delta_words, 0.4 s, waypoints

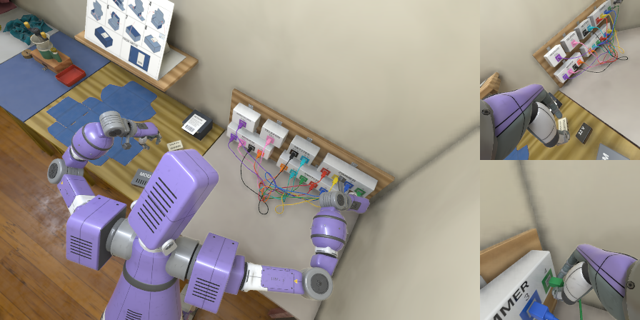R 595 1019 454, 38 71 59, 88 -9 -47, 7, tips 14 32 124, 15 64 125, 7 45 62, -10 43 56. L -261 988 632, 1 100 0, -79 0 -61, 15, tips 15 -25 124, 15 -68 125, 6 -43 75, -10 -40 67. Base. Camera 1251, 9 86 50, 99 -10 0

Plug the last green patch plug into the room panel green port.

R left 7 down 3 near 14 tipaway 8 cw 4 open 3t500496500i500501500m500499505r500498505 L right 0 open 1t500501500i501500500m500500500r500500500 B500500500
